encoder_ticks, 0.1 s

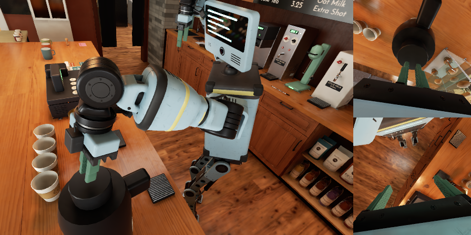R joints 158 4 -90 64 -37 115 -108, 299 1 1473, 0 0 -100, 0 100 0, 110. L joints 9 125 3 51 -68 98 -155, 306 741 1365, 14 23 -96, -86 51 0, 18. Torso joints 505. Camera 97 934 1719, 14 -78 -60, -96 -27 12
3844,2099,1021,2772,1626,3359,816,110,2145,3473,2082,2626,1270,3161,289,18,505

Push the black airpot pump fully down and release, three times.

3843,2100,1020,2774,1626,3358,817,110,2156,3513,2093,2609,1287,3208,284,58,505
